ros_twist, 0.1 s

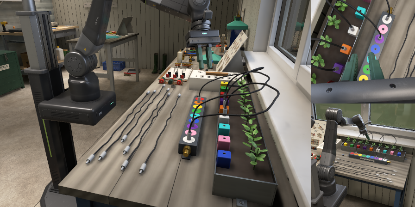R 645 -148 1084, 21 -43 -88, -91 -42 -1, 19. Base. Camera 678 -957 1278, -24 89 -39, 97 25 -1

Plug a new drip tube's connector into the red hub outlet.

twist: {linear: {x: -0.188, y: 0.138, z: 0.037}, angular: {x: 1.01, y: 0.42, z: -0.34}}
gripper: {position: 0.019}
cmd_vel: {linear: {x: 0.000, y: 0.000}, angular: {z: 0.00}}
